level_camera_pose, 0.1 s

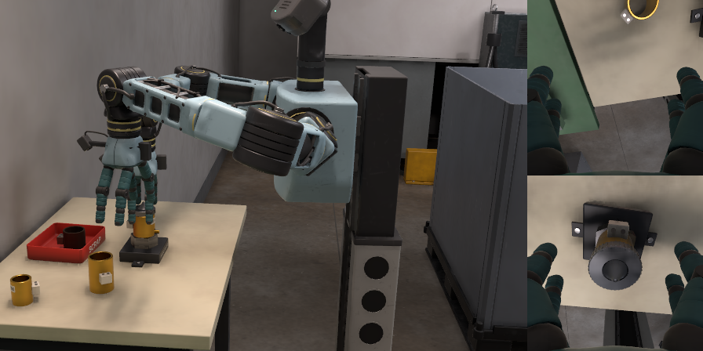R -255 487 1380, 0 100 1, -8 -1 100, 110, tips 18 -62 131, 19 64 131, -19 63 131, -19 -65 131. L -241 398 1139, 0 100 0, 26 0 97, 112, tips 19 66 131, 19 -66 131, -19 -67 131, -19 66 131. Base. Camera 1450, 1 28 96, 100 -3 0
R436622595500600501492499600110t500500500i500500500m500500500r500500500 L440600535500600500526500597112t500500500i500500500m500500500r500500500 B500500500

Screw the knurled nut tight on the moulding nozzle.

R436622595500600501492499600112t500496499i500502500m500503500r500498500 Li500499500
